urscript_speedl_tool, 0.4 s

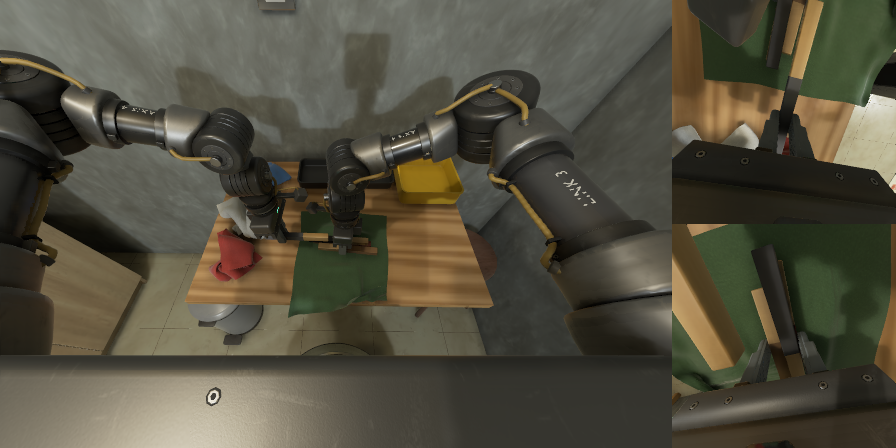R 21 576 333, 0 100 0, 10 0 99, 38. L -141 512 321, 13 99 -1, -6 0 -100, 14. Base. Head 0 55. Camera 602, 0 82 57, 100 0 0

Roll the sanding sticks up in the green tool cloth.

speedl(in_tool([0.007, -0.014, 0.013, 0.00, 0.00, -0.08]), a=5) # right
rq_move(254) # right
speedl(in_tool([0.000, 0.000, 0.000, 0.00, 0.00, 0.00]), a=5) # left
rq_move(239) # left
set_base([0.000, 0.000, 0.000])
set_head([0.00, 0.00])
